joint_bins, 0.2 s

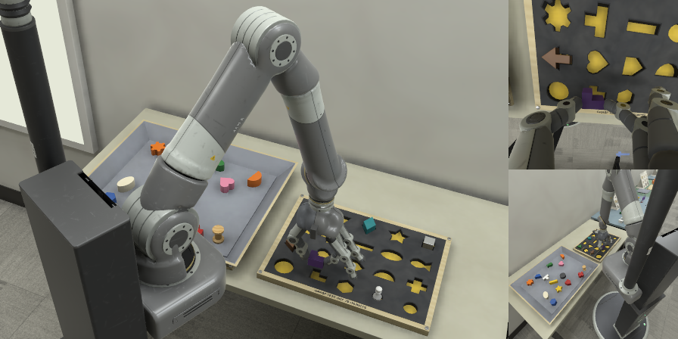R joints 1 34 -6 128 1 20 44, 473 -55 886, 2 -3 -100, 49 -87 3, 36, tips 0 -31 176, 30 106 172, 0 28 178, -30 100 173. Torso joints 840. Base. Camera -369 -734 2042, 52 57 -64, 75 -66 2

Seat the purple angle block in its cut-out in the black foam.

137 136 131 126 134 122 128 36 128 128 128 128 128 128 128 128 128 128 128 128 128 128 128 128
